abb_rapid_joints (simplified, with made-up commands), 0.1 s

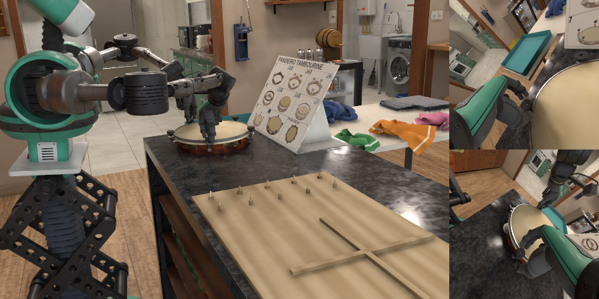R joints 96 41 -94 95 121 -60 -56, 461 -37 70, 1 4 -100, -17 99 4, 35, tips 15 21 124, 23 71 125, 7 72 126, -10 40 66, -22 39 59. L joints 112 52 -112 123 67 -105 135, 436 240 69, 3 2 -100, -39 -92 -2, 35, tips 14 -22 124, 23 -71 126, 6 -72 125, -10 -40 66, -21 -39 59. Torso joints 281. Base. Camera 258 -1365 444, 18 94 -30, 98 -20 -6
T_ROB_R: MoveAbsJ [95.9,41.1,-94.4,94.8,121.2,-60.3,-55.5], v10, fine, tool0;
T_ROB_R: g_MoveTo 35.3;
T_ROB_R: Set_thumb [15.2,21.5,124.1];
T_ROB_R: Set_index [23.3,71.3,125.2];
T_ROB_R: Set_middle [6.6,72.2,125.5];
T_ROB_R: Set_ring [-10.0,40.0,65.6];
T_ROB_R: Set_little [-21.7,39.1,59.3];
T_ROB_L: MoveAbsJ [112.0,52.0,-111.7,122.9,66.9,-104.7,135.1], v10, fine, tool0;
T_ROB_L: g_MoveTo 34.6;
T_ROB_L: Set_thumb [14.4,-21.9,124.2];
T_ROB_L: Set_index [23.4,-71.4,125.6];
T_ROB_L: Set_middle [6.1,-71.6,125.2];
T_ROB_L: Set_ring [-9.6,-40.2,65.8];
T_ROB_L: Set_little [-21.1,-39.0,59.4];
Set_torso [280.6];
Set_base [0.0,0.0,0.0];

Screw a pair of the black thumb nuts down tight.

T_ROB_R: MoveAbsJ [93.1,31.9,-90.7,81.4,126.8,-78.6,-80.0], v600, fine, tool0;
T_ROB_R: g_MoveTo 35.2;
T_ROB_R: Set_thumb [15.2,21.2,124.1];
T_ROB_R: Set_index [23.3,70.7,125.4];
T_ROB_R: Set_ring [-10.0,40.1,65.8];
T_ROB_R: Set_little [-21.5,39.1,59.3];
T_ROB_L: MoveAbsJ [112.4,43.7,-113.3,111.6,81.9,-111.0,155.2], v500, fine, tool0;
T_ROB_L: g_MoveTo 34.7;
T_ROB_L: Set_thumb [14.5,-22.1,124.2];
T_ROB_L: Set_index [23.2,-71.8,125.6];
T_ROB_L: Set_middle [6.1,-71.7,125.1];
T_ROB_L: Set_ring [-9.8,-40.2,65.2];
T_ROB_L: Set_little [-20.9,-39.0,59.4];
